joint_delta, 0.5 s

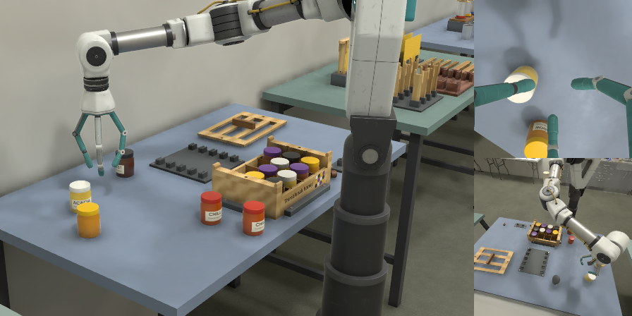R joints 67 30 -73 58 -110 85 41, 643 -183 118, -2 0 -100, -97 26 2, 55, tips 0 -34 199, 30 17 200, -30 17 200. Torso joints 481. Base. Camera 131 1383 800, 10 -92 -37, -99 -12 3

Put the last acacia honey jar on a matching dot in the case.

R518390503294489454395500t500500500i500501500m499500500 B500500500
